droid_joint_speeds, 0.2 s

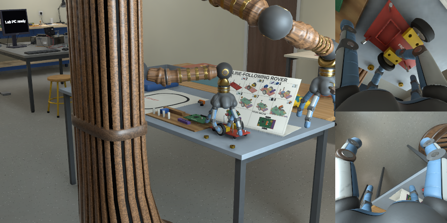R joints 91 70 -108 94 68 -75 -80, 514 -631 968, 0 0 -100, 0 100 0, 195, tips 0 -110 179, 109 0 179, 0 109 179, -109 0 179. L joints -77 11 39 87 -7 -94 -146, 462 -135 824, 2 -1 -100, 100 -8 2, 42, tips 0 31 177, 127 0 173, 0 -31 178, -115 0 177. Torso joints 563. Base. Camera -1030 -1512 1467, 61 74 -27, 77 -64 -1

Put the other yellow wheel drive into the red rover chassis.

[0.00, 0.00, 0.00, 0.00, 0.00, 0.00, 0.00, 0.00, 0.000, 0.000, 0.000, 0.000, 0.000, 0.000, 0.000, 0.000, 0.000, 0.000, 0.000, 0.000, 0.00, 0.00, 0.00, -0.02, 0.00, 0.01, 0.00, 0.85, 0.000, 0.059, 0.030, -0.004, 0.000, 0.005, 0.000, -0.088, 0.043, 0.000, 0.000, 0.000, 0.000, 0.000, 0.000, 0.00]
